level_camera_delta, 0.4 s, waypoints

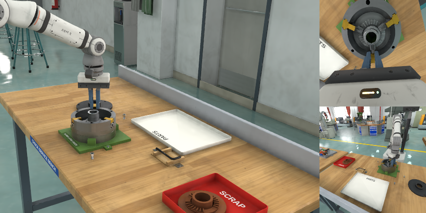R -224 473 1264, 0 100 0, -100 0 -8, 11. Camera 580, 1 35 94, 100 -4 0

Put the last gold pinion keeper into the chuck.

R499505499500500500489
